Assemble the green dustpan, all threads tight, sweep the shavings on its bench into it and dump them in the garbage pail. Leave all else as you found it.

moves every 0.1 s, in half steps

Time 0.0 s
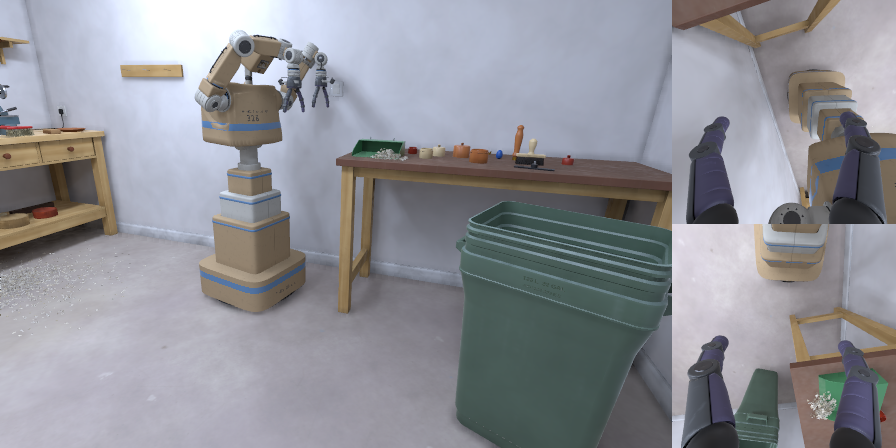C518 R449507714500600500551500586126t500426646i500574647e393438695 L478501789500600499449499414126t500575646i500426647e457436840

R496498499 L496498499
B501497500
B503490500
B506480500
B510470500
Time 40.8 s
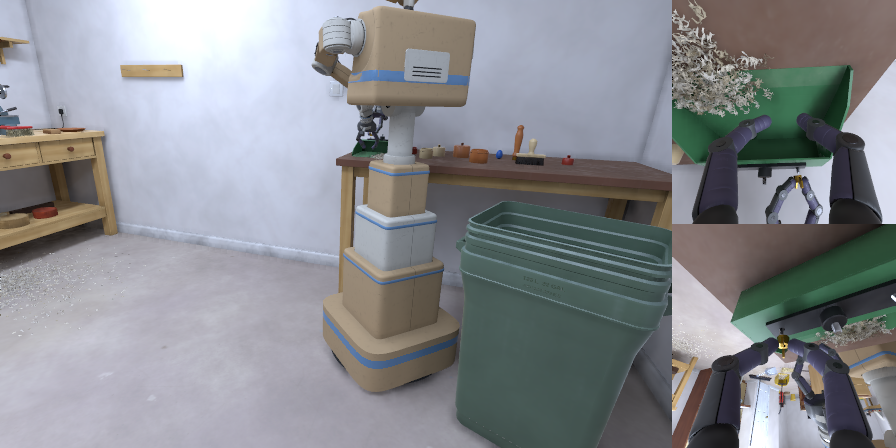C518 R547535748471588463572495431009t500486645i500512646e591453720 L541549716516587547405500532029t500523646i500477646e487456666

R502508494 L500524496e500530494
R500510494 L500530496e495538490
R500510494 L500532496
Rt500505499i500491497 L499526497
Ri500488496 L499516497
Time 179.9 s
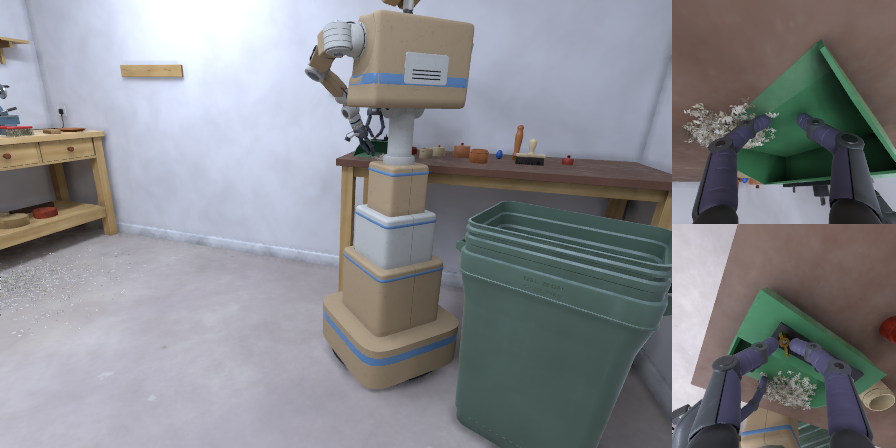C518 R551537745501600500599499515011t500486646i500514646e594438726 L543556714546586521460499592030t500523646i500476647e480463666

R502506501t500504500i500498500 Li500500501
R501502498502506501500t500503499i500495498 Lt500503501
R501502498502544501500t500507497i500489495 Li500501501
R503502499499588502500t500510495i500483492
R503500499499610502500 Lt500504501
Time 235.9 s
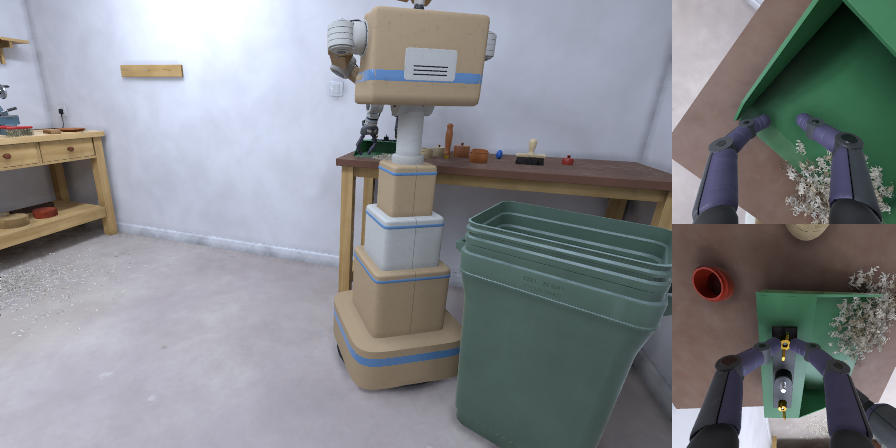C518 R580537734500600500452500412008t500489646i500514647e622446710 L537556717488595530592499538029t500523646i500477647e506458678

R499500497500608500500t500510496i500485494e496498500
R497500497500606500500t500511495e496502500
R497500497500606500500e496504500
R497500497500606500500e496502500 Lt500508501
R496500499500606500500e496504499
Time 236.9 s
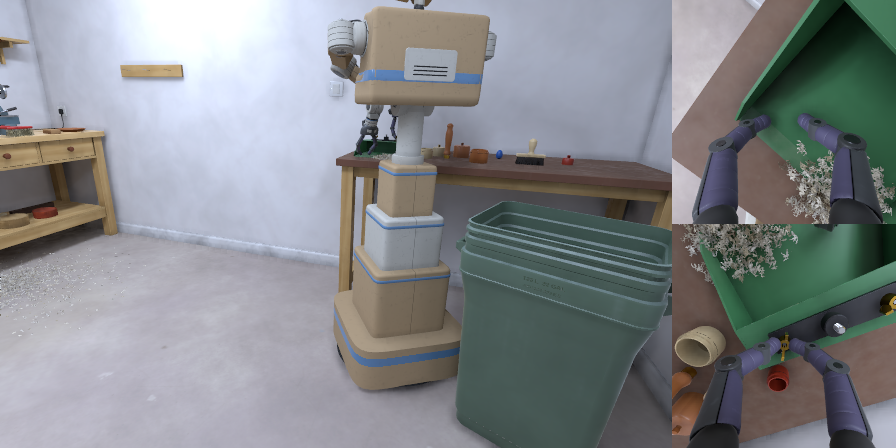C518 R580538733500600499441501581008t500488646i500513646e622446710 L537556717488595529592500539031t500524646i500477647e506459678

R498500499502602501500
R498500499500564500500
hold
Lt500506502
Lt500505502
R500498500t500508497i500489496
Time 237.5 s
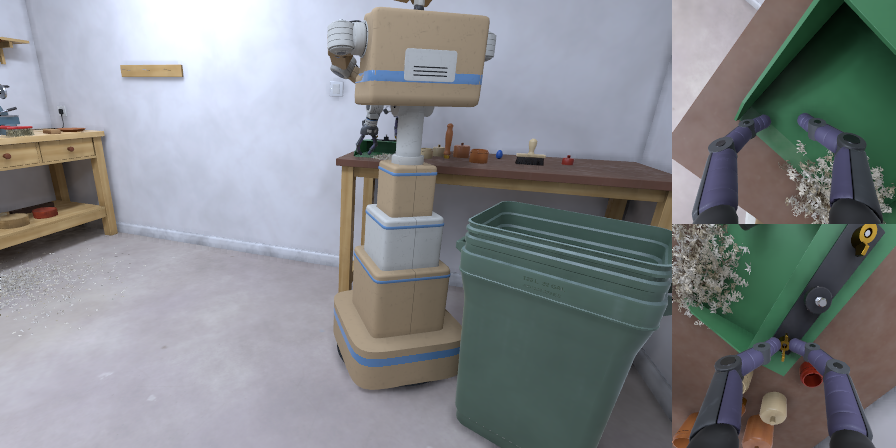C518 R580538733500600499486501599008t500488646i500513646e623449710 L537556717488595529592500539031t500524646i500477647e506459678

R500496500t500503499i500496499 Li500494502
R500492500502492501500t500499500i500501500e499488502 Lt500505502
R500484500502474501500t500497500i500503500
R498476499503454499500t500496500i500505500e493466502
R499474497501424498500i500504500e490460498 Lt500505502
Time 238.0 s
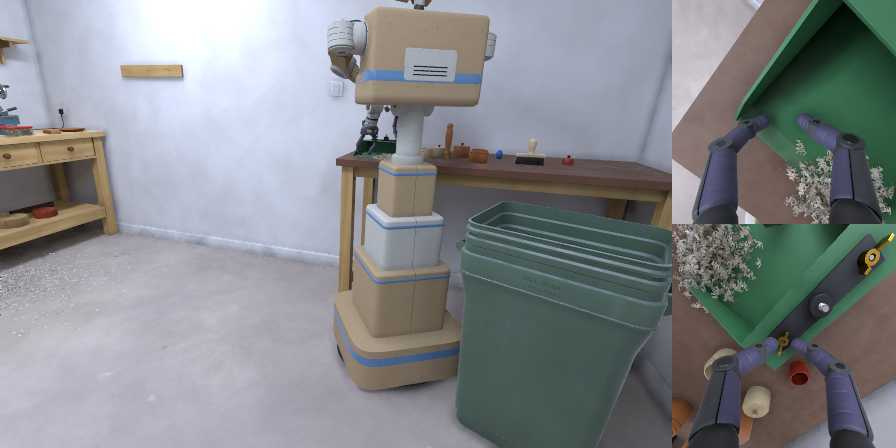C518 R579534733500600500461500592016t500484646i500516647e623444710 L537556717488595529592500539031t500524646i500476647e506458678

R501478498500402500500t500497500e493462495
R501486498500394500500t500498500i500501500e496478499 Lt500504502
R499492497500392500500e492484497 Lt500504501
R499496497500388500500t500499500e491484497
R499498497500386500500 Li500495501
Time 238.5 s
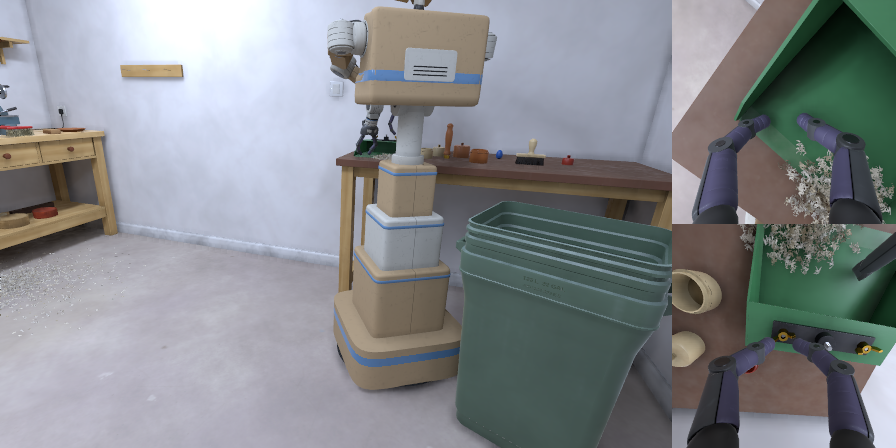C518 R580532733500600500401500514020t500481646i500518647e622437710 L537556717488595529592500539031t500524646i500476647e506458678

R501498498500388500500
R501498498500392500500 Li500496502
R500498496500390500500
R499496497500388500500e494494498
R499496497500390500500e500502500
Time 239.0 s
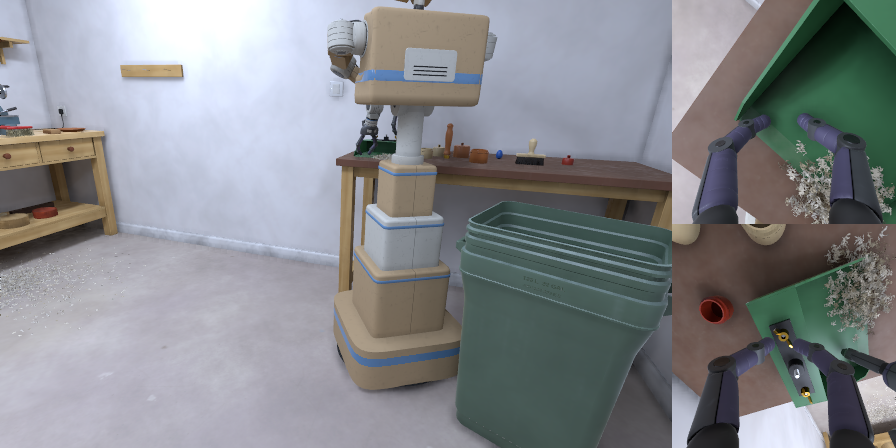C518 R580532733500600499438499421020t500481646i500518647e620433709 L537556717488595529592500539031t500524646i500477646e506458678

R500498500502388501500e500502500
R500498500502390501500e498502499 Lt500503502
R499498497500390500500e496506500 Li500496502
R499498497501388498500
R499498497502388501500e498498499 Lt500503501
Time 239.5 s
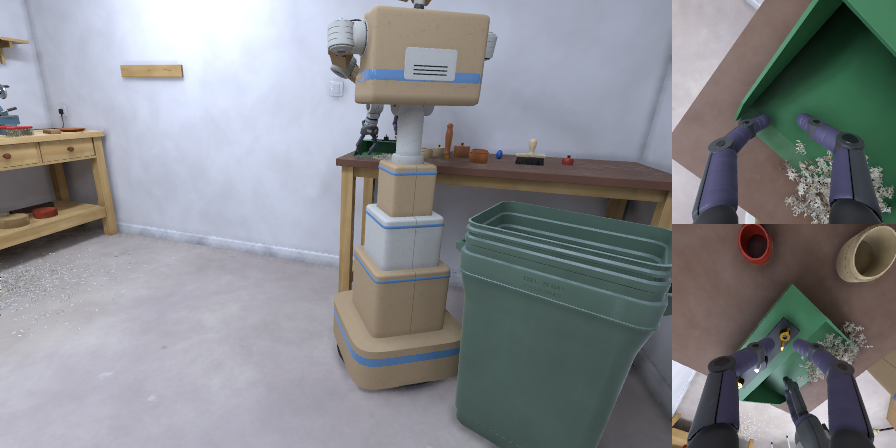C518 R580532733500600500537500407020t500481646i500518647e619432709 L537556717488595529592500539031t500523646i500476647e506458678

R500498496500388500500e504506501
R501496498500390500500e502504501
R500498500500390500500e498500499
R501498498500390500500e500502500 Li500497501
R499498497502388501500e500502500 Lt500502501
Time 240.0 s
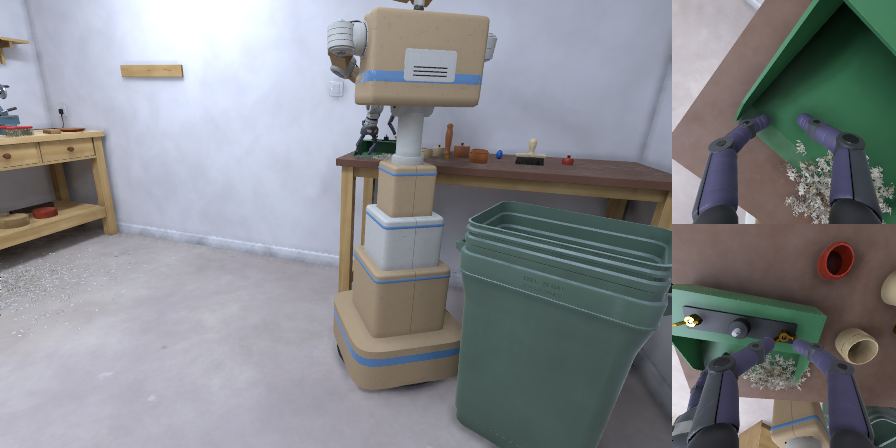C518 R580532733500600500599500485020t500481646i500518647e620433709 L537556717488595529592500539031t500524646i500476647e506459678

R499498497502386501500e502504501
R499496497500390500500e496506500
R499498497500390500500
R499498497500390500500
R499498497500396500500 Li500498502
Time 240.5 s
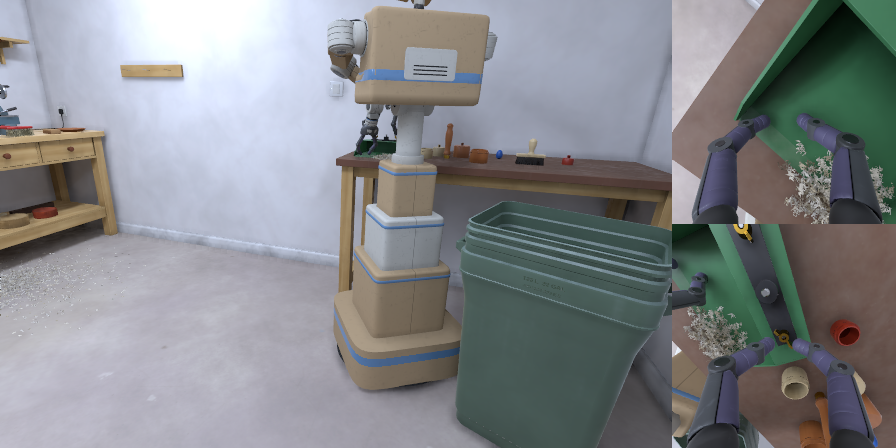C518 R580532733500600500563500578020t500481646i500518647e619431708 L537556717488595529592500539031t500523646i500476647e506458678

R499496497500436500500
hold
R501498498500496500500
Li500498501
hold
R499500497t500505500i500495500
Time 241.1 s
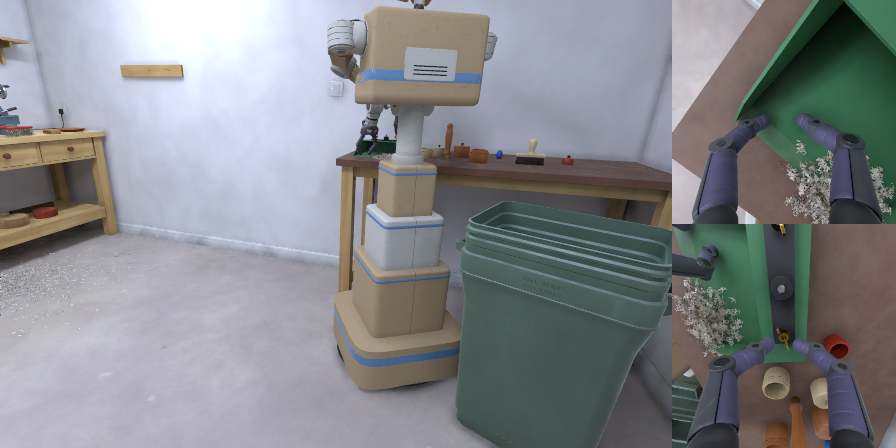C518 R580532733500600500546500589020t500481646i500518647e618429708 L537556717488595529592500539031t500524646i500476647e506458678

R499512497
R501524498t500505500i500495500
R501524498t500505500i500495500 Li500499501
R501516498t500505500i500495500
R501506498t500501500i500499500
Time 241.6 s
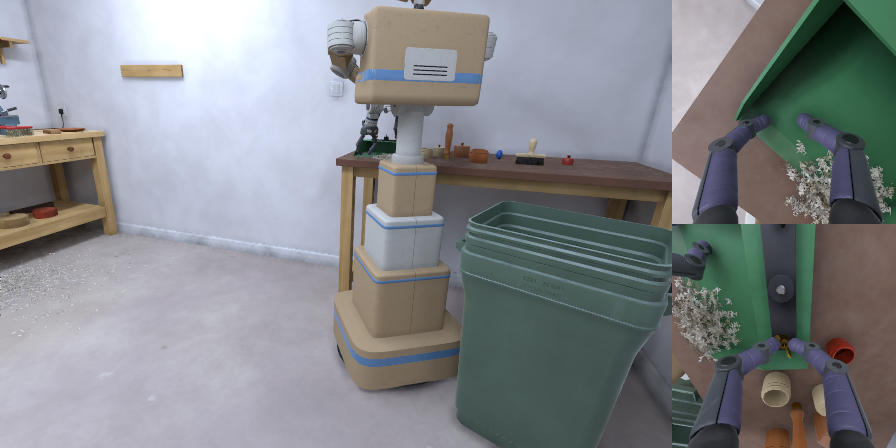C518 R580537733500600499547501588009t500487647i500513647e617433708 L537556717488595529592500539031t500524646i500476647e506458678

R501504498500508500500t500505498i500492497
R501504498500548500500t500507496i500488494e511522506 Lt500501501
R501502498501590498500t500508496i500487494e514540507
R501500498501610498500t500510496i500485494
R501500498500614500500t500511496i500485494
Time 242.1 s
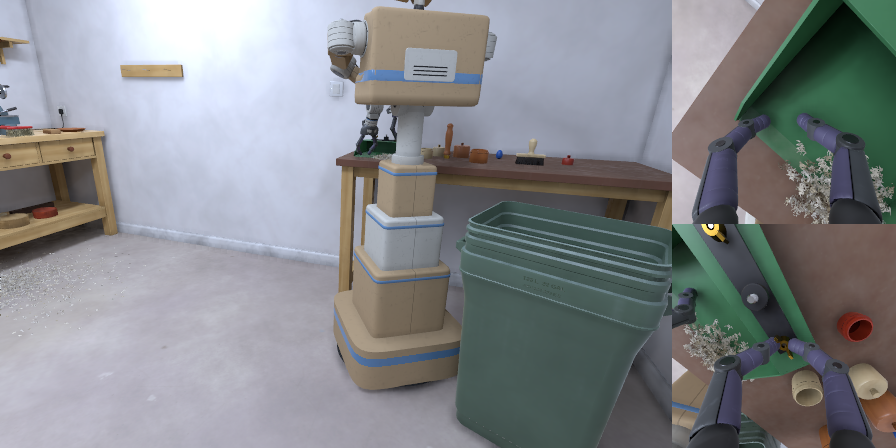C518 R580537733500600500586500551008t500487646i500512646e620439709 L537556717488595529592500539030t500524646i500476647e506459678

R501500498500616500500t500512496i500484494
R501500496500616500500t500512495i500483493 Li500500501
R501500496501614498500
R501500498501616498500
R499502497500616500500e501516498
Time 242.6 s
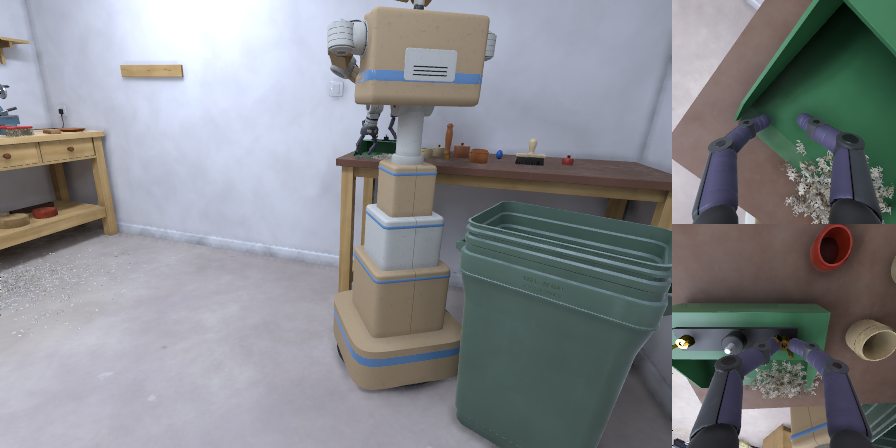C518 R580537733500600500586500448008t500488646i500512647e622445710 L537556717488595529592499539030t500524646i500476647e506458678

R500500496500614500500e499500497
R500500496500618500500e496500500
R499502497500616500500e499506497
R499500497500614500500e496504499
R499500497498614499500e495502496 Li500501501
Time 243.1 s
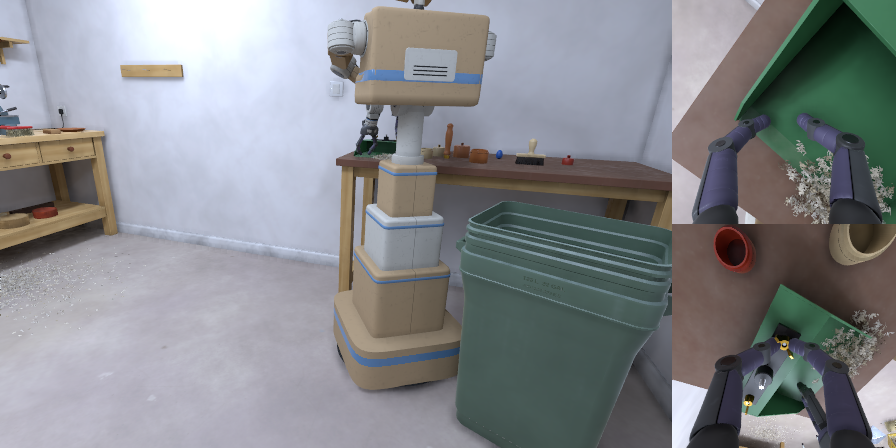C518 R580537733500600500495500400008t500488646i500512647e622446710 L537556717488595529592500539030t500524646i500476647e506458678

R499500497500614500500e499504497
R499500497500614500500e498502499 Lt500501500
R499500497500616500500e496500499
R499500497500614500500e496504500
R499500497500614500500e498506499
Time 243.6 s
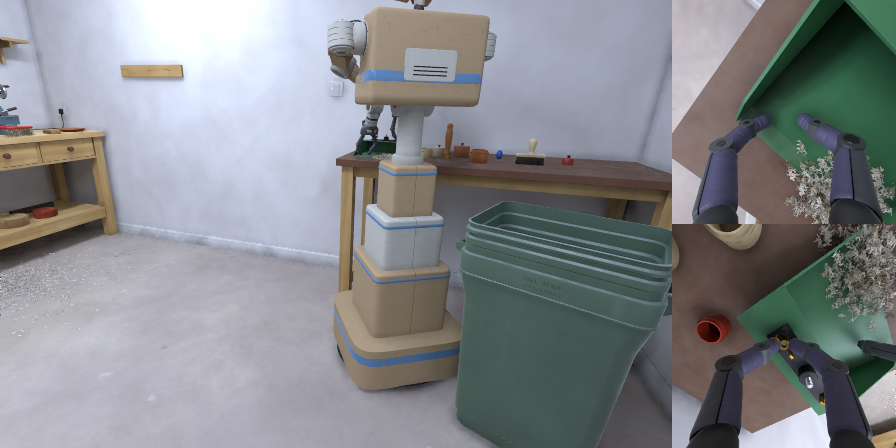C518 R580537733500600500410500456008t500488646i500512647e622446710 L537556717488595529592500539031t500524646i500477647e506459678

R499500497500616500500e499502497
R498500499500614500500e496504499 Lt500500501
R498500499500616500500e496504499
R499500497500614500500e496500500
R501500498500616500500e501500498
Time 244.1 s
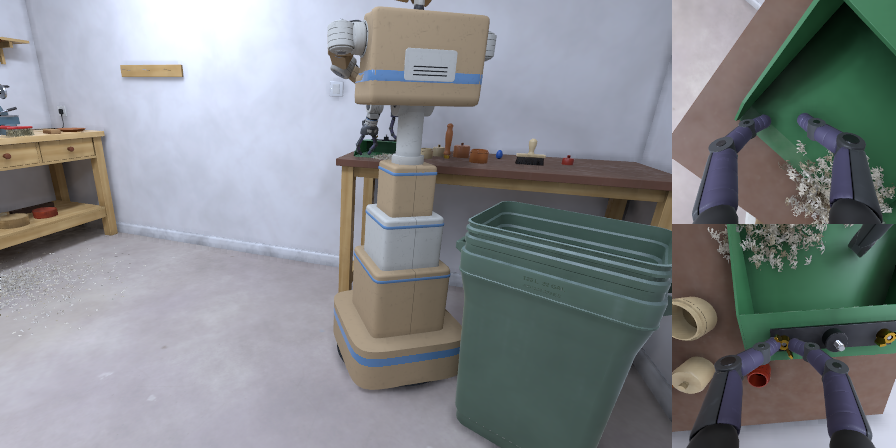C518 R580538733500600500418500558008t500488646i500512647e622446710 L537556717488595529592500539030t500524646i500477647e506459678

R500502500500616500500e498506499
R500502500500608500500 Lt500500501
R501500498500566500500
hold
R501500498500506500500
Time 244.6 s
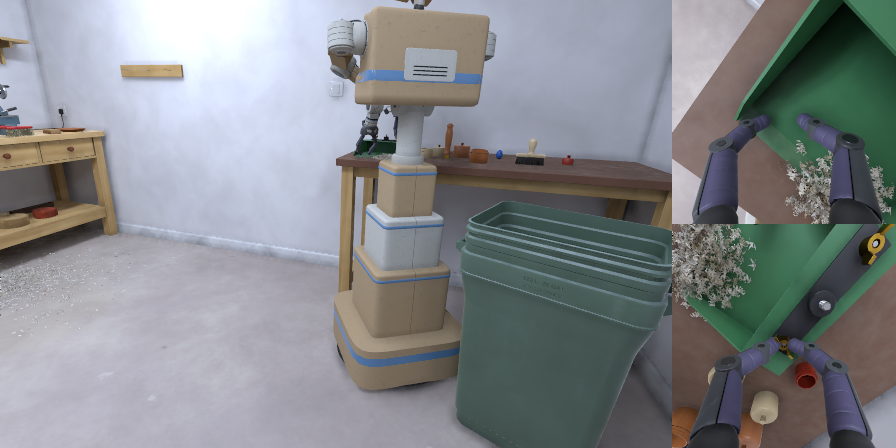C518 R580538733500600500477500597008t500488646i500512646e623448710 L537556717488595529592500539030t500524646i500477647e506458678

hold
hold
R501498498501498498500t500509497i500487495
R501494498501492498500t500503499i500495499 Li500501500
R501486498500476500500t500499500i500501500
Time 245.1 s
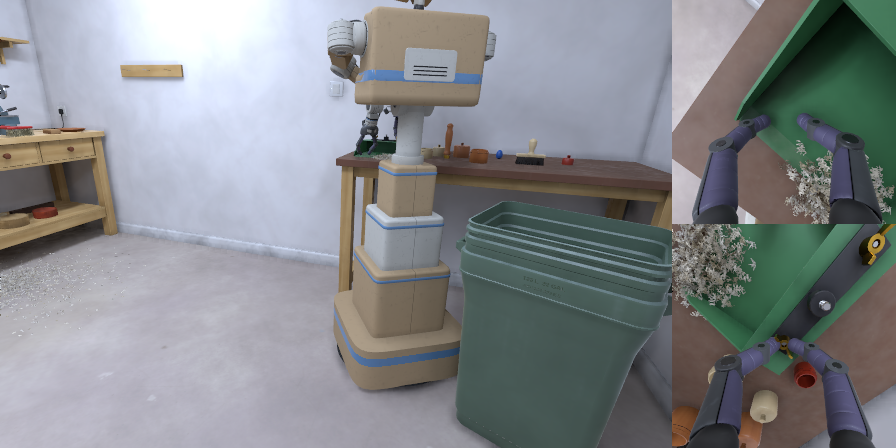C518 R580537733500600500475500597009t500487646i500512647e622447710 L537556717488595529592500539030t500524646i500477647e506458678

R501478498500456500500t500497500i500503500e498470499
R501474498502426501500t500495500i500505500e497454501 Lt500499500
R499476497500398500500t500495500i500506500e494462500 Lt500501500
R499484497500388500500i500504500 Lt500501500i500502500
R499494497500388500500t500498500
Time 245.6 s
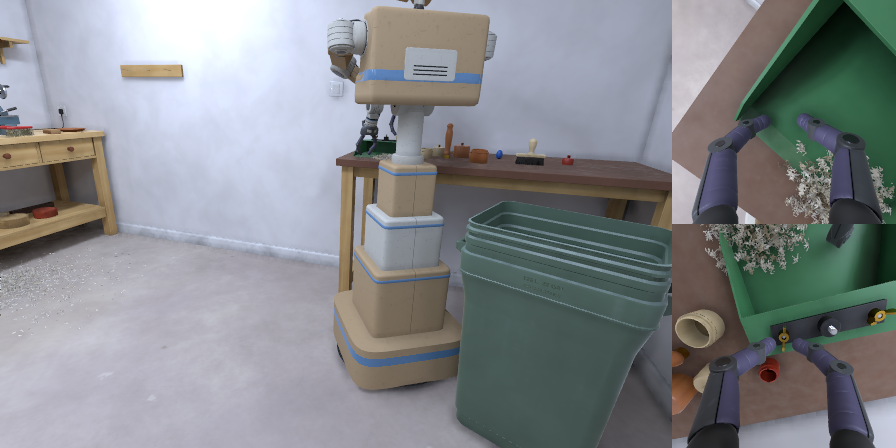C518 R580532733500600500416500554019t500482646i500518647e622439710 L537556717488595529592500539031t500524646i500477646e506458678

R499496497500386500500 Lt500500501
R499498497500384500500 Li500502501
R501498498500384500500
R501498498500384500500
R499498497500386500500e492492497
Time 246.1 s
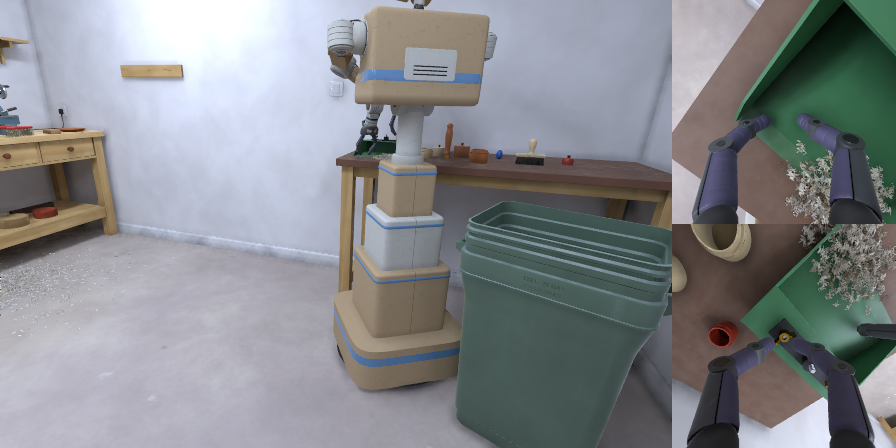C518 R580532733500600500413500450021t500481646i500519647e620433709 L537556717488595529592500539030t500524646i500477647e506458678

R499496497500386500500e498500499
R499498497500386500500e500504500
R501498498500386500500e500502500 Lt500499500
R500496500500388500500e500500500
R498496499502386501500e498498499
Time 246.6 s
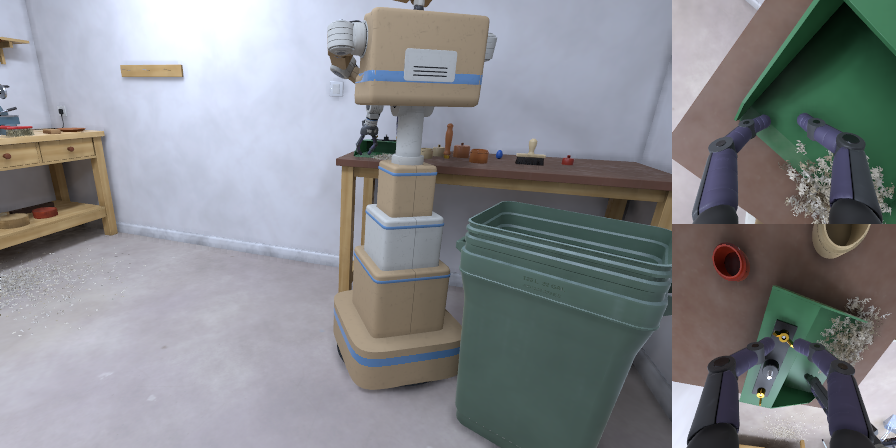C518 R580532733500600499502499400021t500481646i500519647e620433709 L537556717488595529592500539030t500524646i500477647e506459678

R499498497502384501500e496500499
R499498497500386500500e496508500
R499498497500386500500e497508501
R501498498502386501500e500498500 Li500502500
R501500496502386501500e496500499
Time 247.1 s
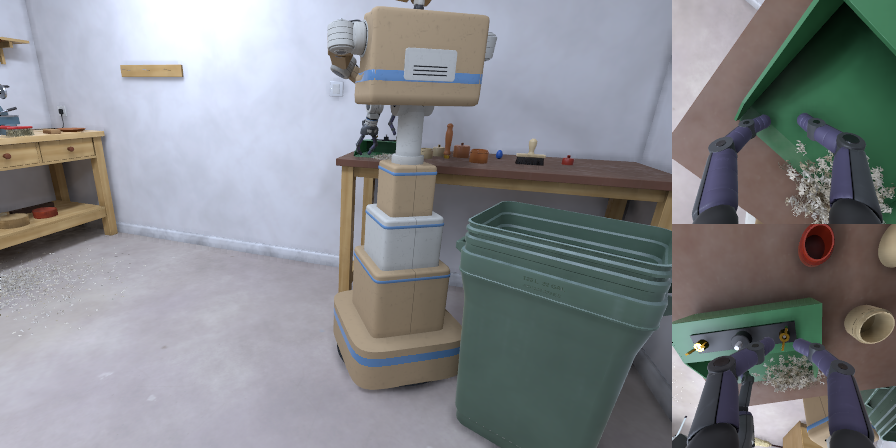C518 R580532733500600500589500455021t500481646i500519647e620433709 L537556717488595529592500539030t500524646i500477647e506459678

R499496497500392500500e500502500
R499496497500434500500 Lt500499501
R499498497500476500500 Li500503501
hold
hold
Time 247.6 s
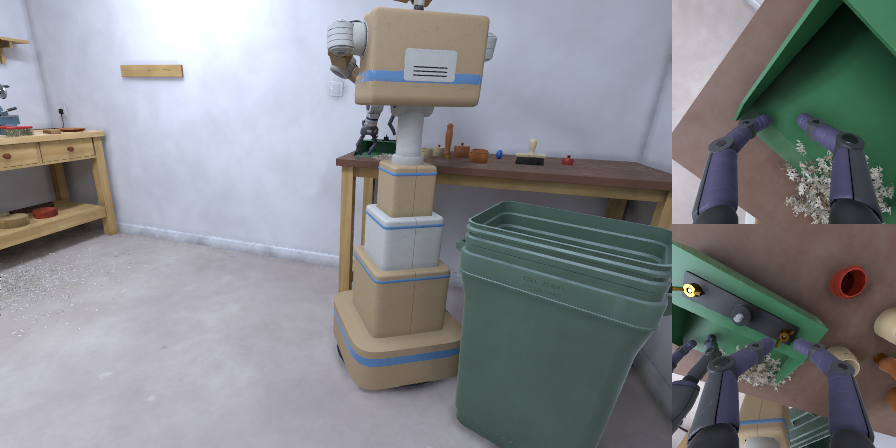C518 R580532733500600500600500505021t500481646i500519647e620433709 L537556717488595529592500539030t500523646i500477647e506459678

R501512498t500505500i500494500 Li500503500
R500526500
R500524500t500505500i500494500 Lt500499500
R501514498t500505500i500494500
R500506496t500505500i500494500
